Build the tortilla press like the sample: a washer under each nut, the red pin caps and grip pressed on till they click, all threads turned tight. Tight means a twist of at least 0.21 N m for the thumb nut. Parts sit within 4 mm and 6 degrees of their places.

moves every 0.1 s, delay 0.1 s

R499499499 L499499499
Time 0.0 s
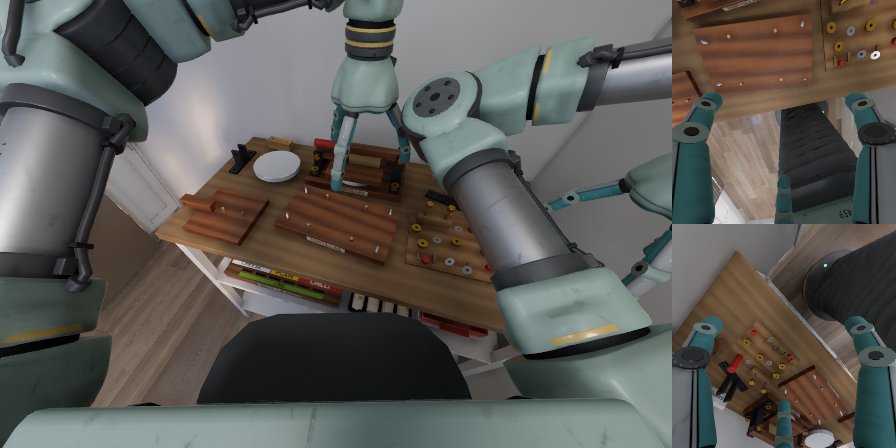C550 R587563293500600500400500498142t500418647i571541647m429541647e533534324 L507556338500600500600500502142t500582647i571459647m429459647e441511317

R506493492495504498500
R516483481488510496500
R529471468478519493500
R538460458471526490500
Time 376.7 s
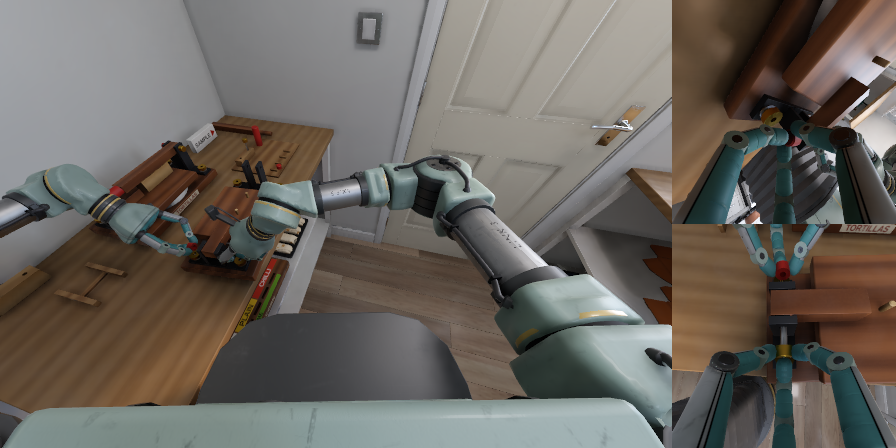C550 R437615324440580510554531578009t500483646i515509646m498502639e542564326 L404615329568573490541474588009t500517646i503498639m485492646e358560266

R493499500
R494498500
R494498500
R494498500
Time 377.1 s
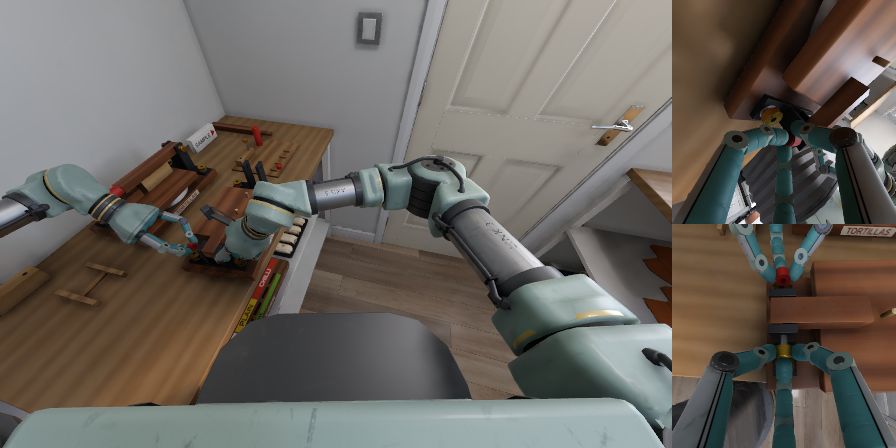C550 R434615324440580510554531578009t500483646i515509646m498502639e540564326 L404615329568572490541474588009t500517646i503498639m485492646e358560266

R493498500
R494498499
hold
R499498499
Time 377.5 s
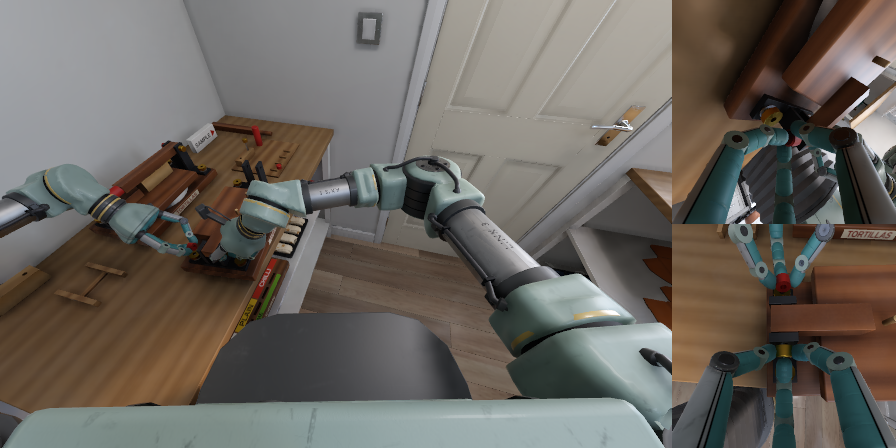C550 R432615324440580510554531578009t500483646i515509646m498502639e538564326 L404615329568572490541474588009t500517646i503498639m485492646e358560266

hold
hold
Rt500506498i494493497
Rt500500501i499500500
Rt500498500i501500500m499501500
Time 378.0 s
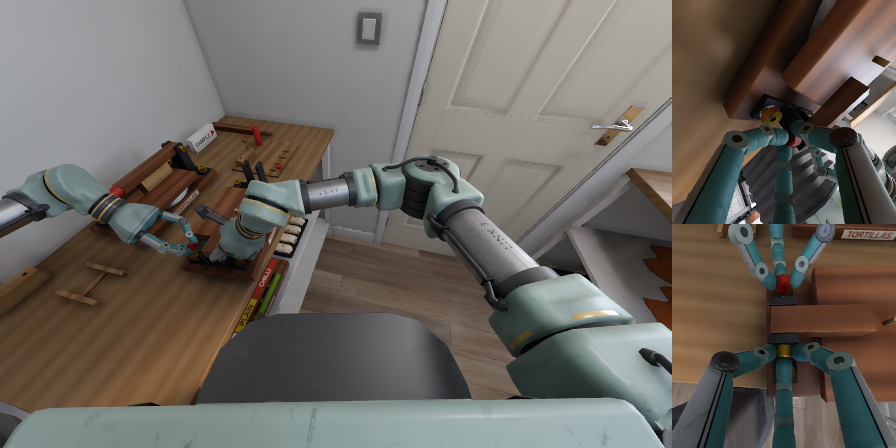C550 R432615324440580510554531578009t500483646i515509646m498502639e537564326 L404615329568573490541474588009t500517646i503498639m485492646e358560266

Rt500497500i502500500m497502501
Rt500495500i503500499m496502501
Rt500493500i504501499m491505503
Rt500492501i505501500m489506505
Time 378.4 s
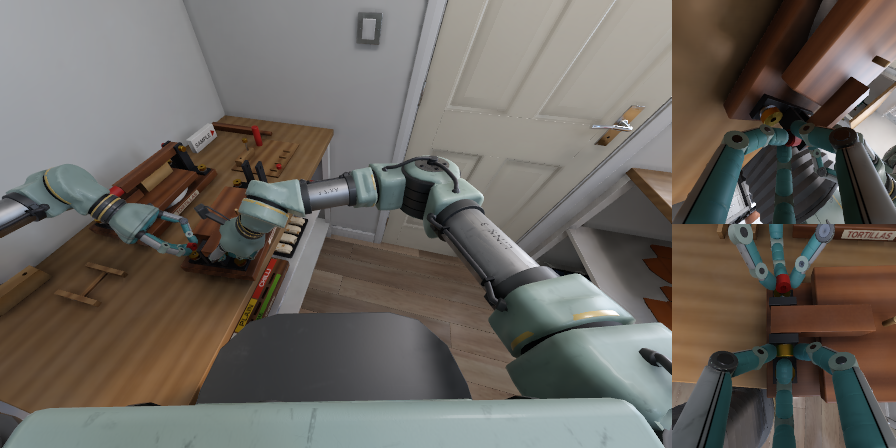C550 R432615324440580510554531578013t500482646i517511647m496503640e537564326 L404615329568573490541474588009t500517646i503498639m485492646e358560266

Rt500492501i503501500m488507505
Rt500492502i501500500m491505504
Rt500492502m494503502
R500496498500500503500t500494502
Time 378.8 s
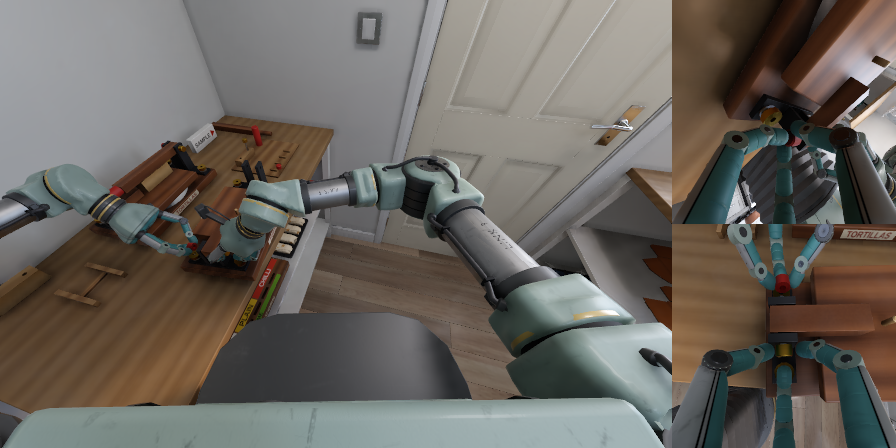C550 R432615324440580510554531578028t500478645i521512646m484510645e537564325 L404615329568573490541474588009t500517646i503498639m485492646e358560265

R502492499501499507500t500501500m497501501
R503488500502498511500t500504500m498501501
R503485500503498513500
R501486500503498511500
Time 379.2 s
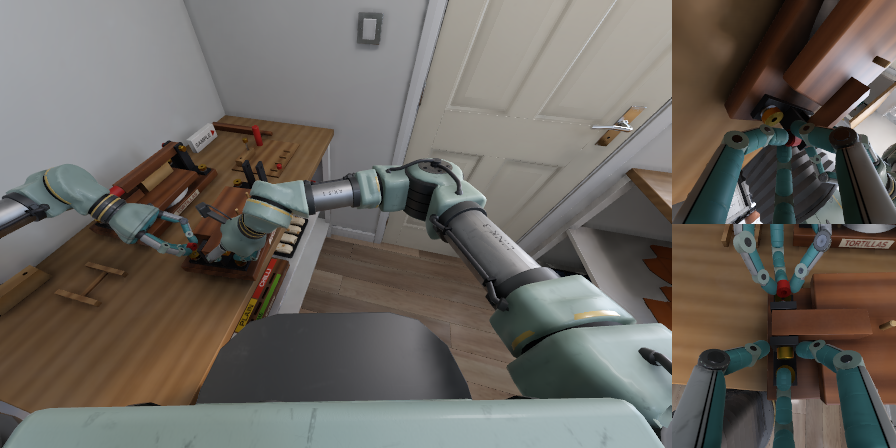C550 R432613324436576510552533579033t500474647i521512646m480511646e540565326 L404615329568572490541474588009t500517646i503498639m485492646e358560266

R498491500502499508500
R495494500
hold
hold
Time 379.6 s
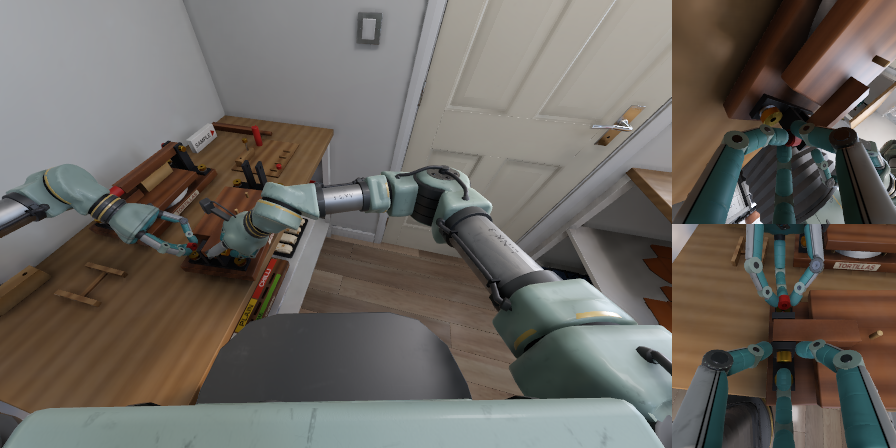C550 R431610325429569510547536581032t500476647i521512646m479512646e543569325 L404615329568573490541474588009t500517646i503498639m485492646e358560266

hold
hold
hold
R500499498
R498499499
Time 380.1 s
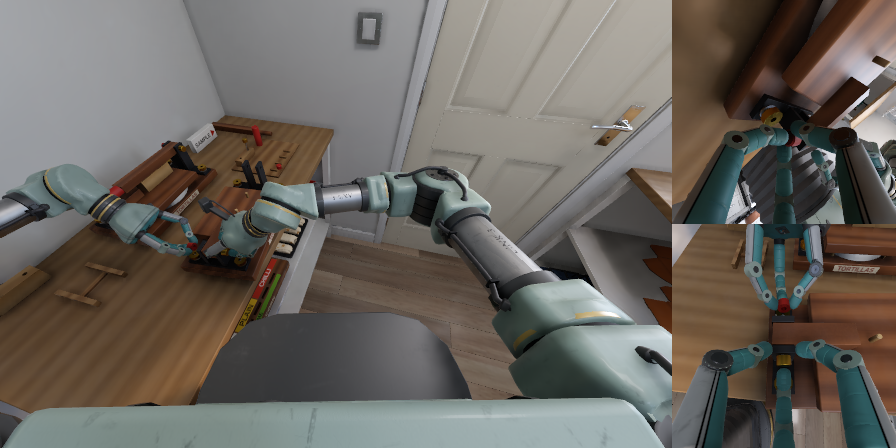C550 R430609325428569510547537581032t500476647i521512646m479512646e543569325 L404615329568573490541474588009t500517646i503498639m485492646e358560266

R496499499
R496499499
hold
R499499499
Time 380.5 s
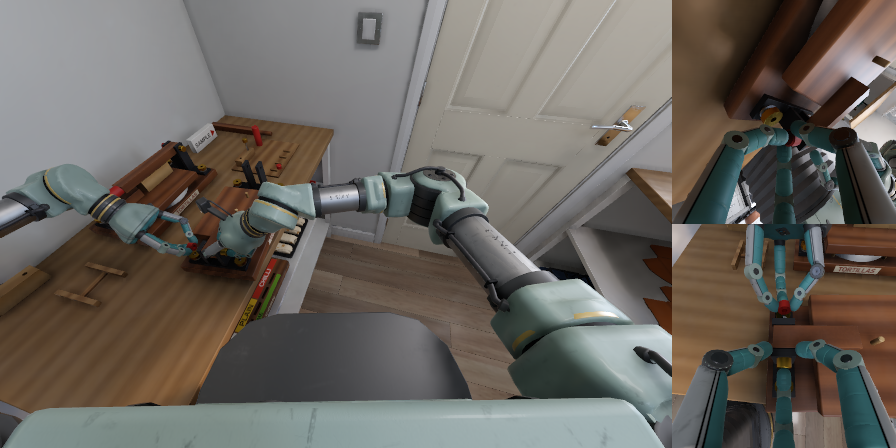C550 R429610325428569510547537581032t500476647i521512646m479512647e542569325 L404615329568572490541474588009t500517646i503498639m485492646e358560266

hold
hold
L501498499502503503500
L501498499505505507500
Rm502499500 L501498499507506509500
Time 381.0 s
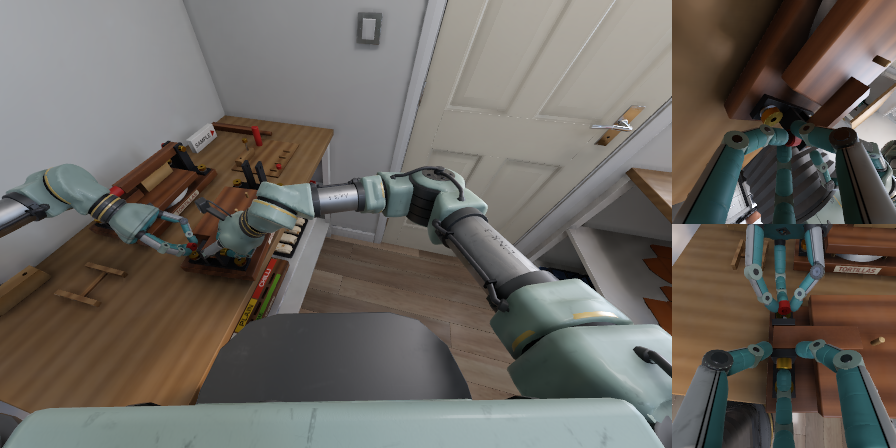C550 R429610325428569510547536581033t500476647i521512646m478513647e541569325 L404615329567573489542474587009t500517646i503498639m485492646e358560266

L500498499507506510500
L500498499505505508500i500502499m512513492
hold
Rm503498500
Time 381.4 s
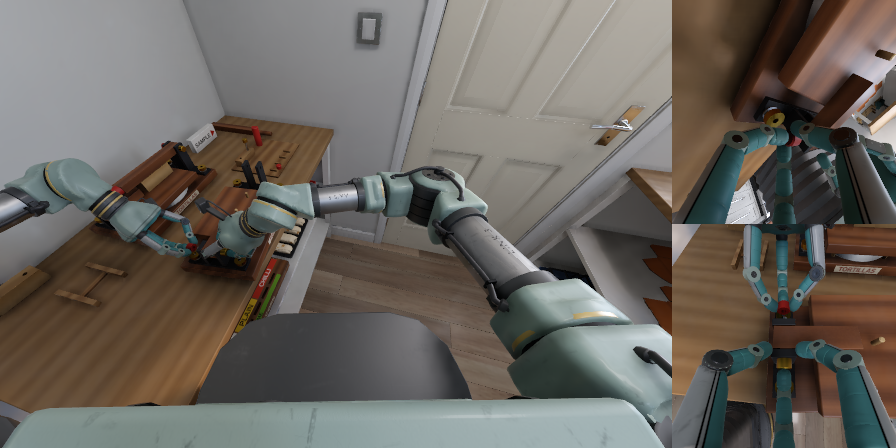C550 R429610325428569510547536581033t500476647i521512646m478513647e541569325 L404615329559580491550473582009t500517646i503499639m485491646e357558265

hold
Rm503498499
Lt500488494i499500500
Rm503498499
L503499498500499500500
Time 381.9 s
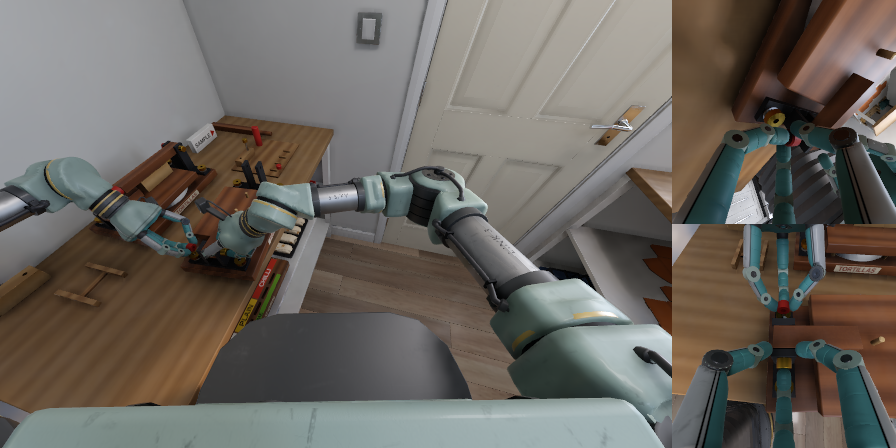C550 R429610325428569510547536581032t500476647i521512646m478512647e541569325 L404615329558581491551473582009t500517646i503499639m486491646e357558266

L506499498499497501500
Rm504498499 L507499497499496501500
L508498498
L508498498499498501500i499499500m511515491
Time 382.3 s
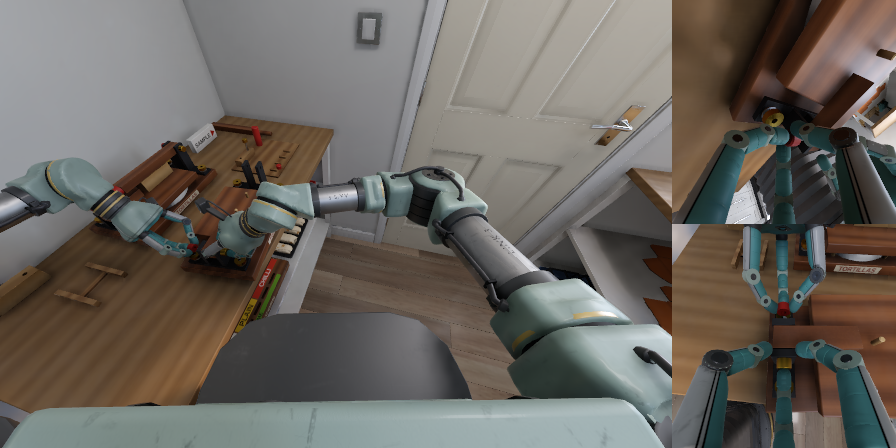C550 R429610325428569510547536581032t500476647i521512646m478512647e541569325 L405615329558581491549474583009t500517646i503499639m486491646e357558265

L509498498
L509499498
L509499498
L508499497
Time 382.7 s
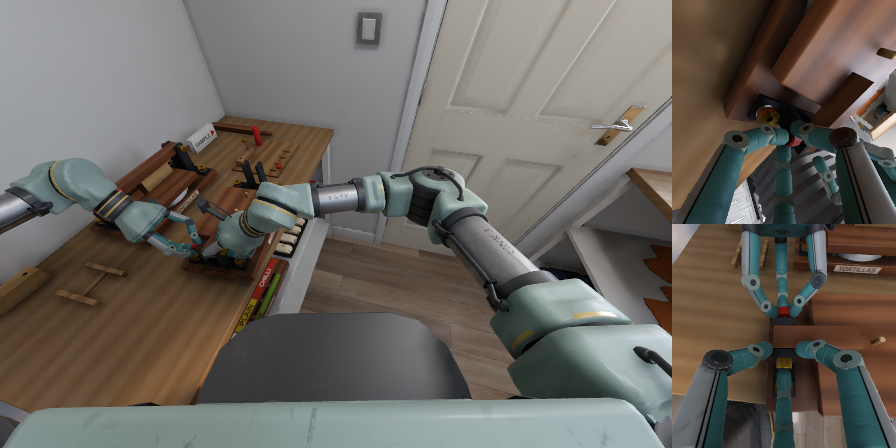C550 R429610325428569510547536581032t500476647i521512646m479512647e541569325 L407615329557582492548475584009t500517646i503499639m485491646e357558265

Rm505497499 L508498497
L506498498
hold
R501499499500500500500m505497498 L501499499
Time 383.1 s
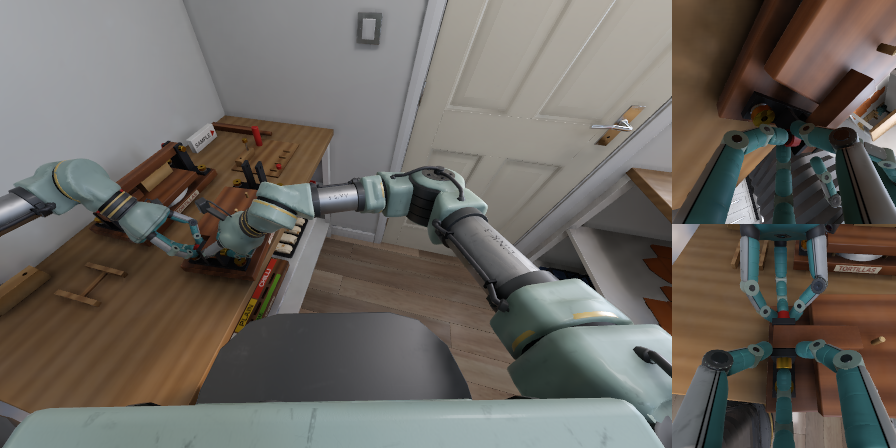C550 R429610325429569510547536581032t500476647i521512646m479512647e541569325 L409615328557582492548475584009t500517646i503498640m486491646e357558265

hold
hold
hold
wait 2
L501498499i497500499m511515492
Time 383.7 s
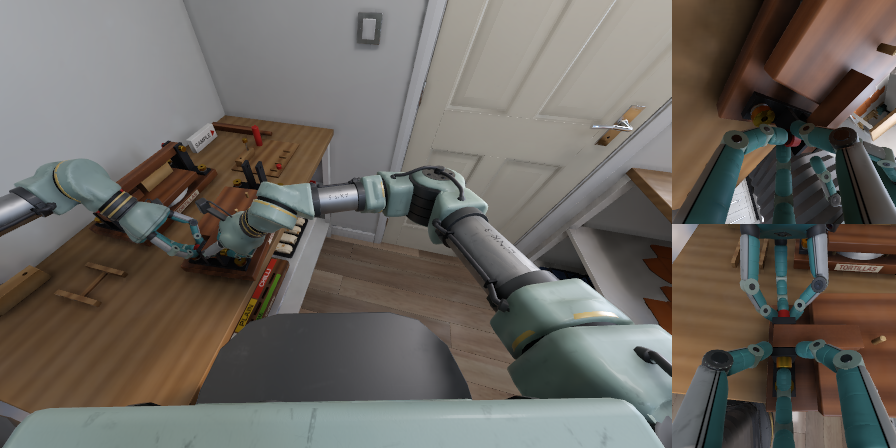C550 R429610325429570510547536580031t500476647i521512646m480511646e541568325 L409615328557581491548475584009t500517646i503498640m486491646e357558265

hold
Rm503499499
Lt500492496i498501499m509509495
Lt500498499i500501500m502503499
Lt500501500i501500500m499500500
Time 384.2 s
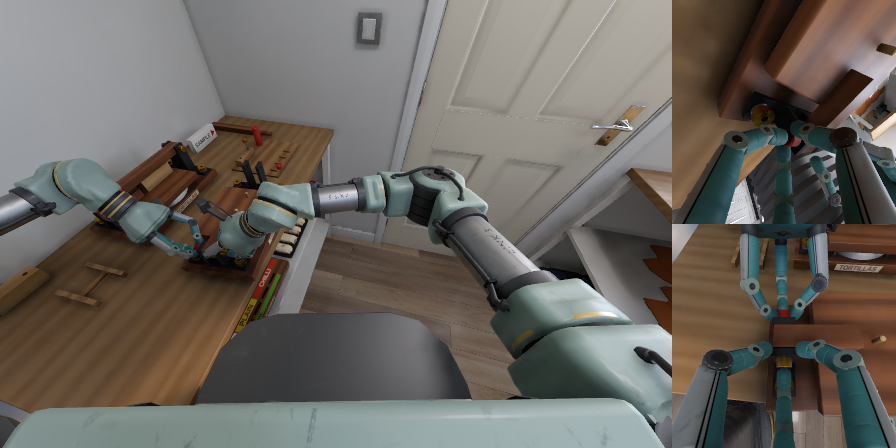C550 R429610325429570510547536580031t500476647i521512646m480511646e541568325 L409615328557581491548475584009t500517646i503498640m485491647e357558265

Lt500502500i503499500m498499500
Rm502499500 Lt500503500i504498501m497499500
Lt500504500i506497501m495498500
Lt500505500i510494504
R500498499 Lt500503501i511494505m497499500
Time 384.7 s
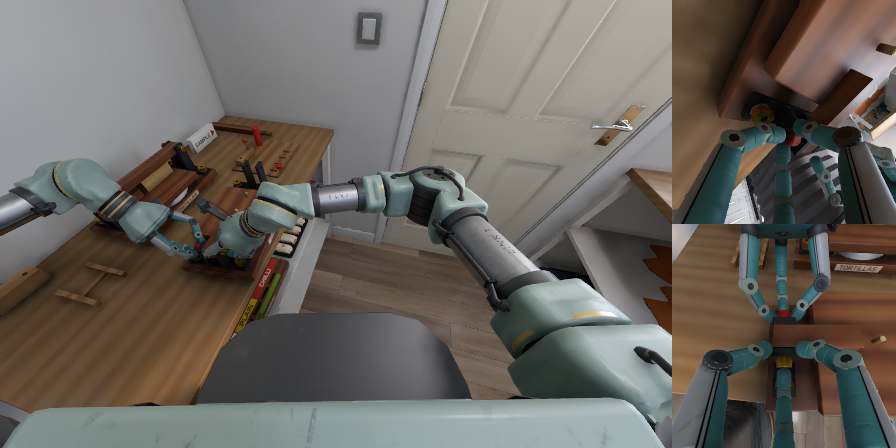C550 R429610325429569510547536580031t500476647i521512646m480512646e541568325 L409615328557581491548475584017t500521646i507496641m483489647e357558265

Li510494505m498500500
Li507496503
Rm502500499 L500497499500500497500
L499492499500501487500i503498501
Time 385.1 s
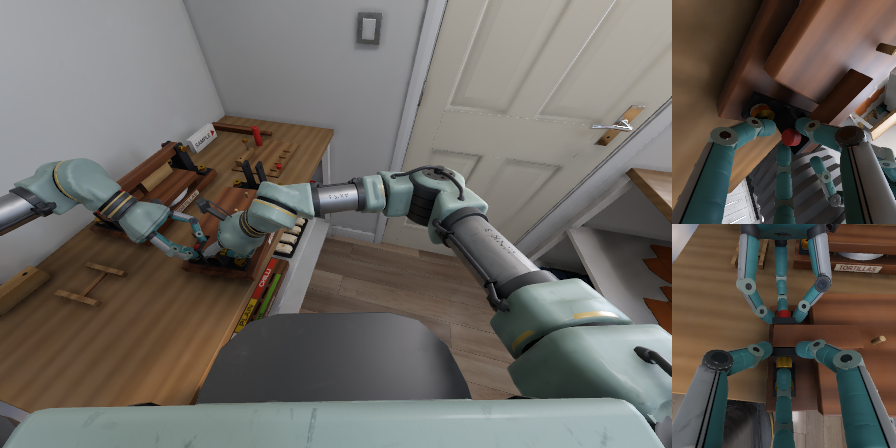C550 R429610325429569510547536580031t500476647i521512646m480512647e541568325 L409615328557581491548475584029t500524647i518490646m480488647e357558265

L497487499500503476500
L495483500500504467500
Rm502499500 L496482501500504465500
L500485500500503471500
